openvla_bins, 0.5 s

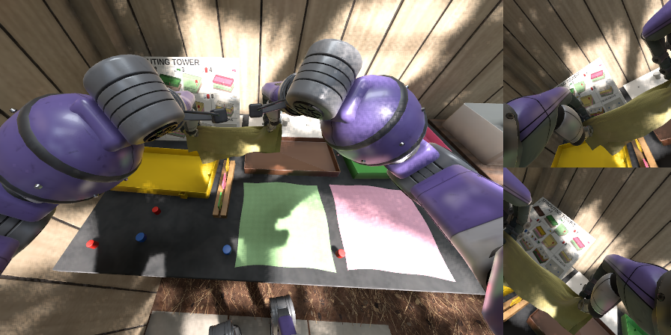R 43 -116 426, -5 41 91, -19 -90 40, 2, tips 15 30 124, 21 45 124, 5 48 125, -12 47 122. L -136 -87 402, -5 40 91, 20 90 -39, 2, tips 15 -43 121, 21 -58 124, 4 -61 124, -13 -57 122. Base. Camera 482, 0 -63 -78

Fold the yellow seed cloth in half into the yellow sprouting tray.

128 128 128 128 128 128 0 128 128 128 128 128 128 128 128 128 128 128 128 128 128 128 128 128 128 0 128 128 128 128 128 128 128 128 128 128 128 128 137 151 130
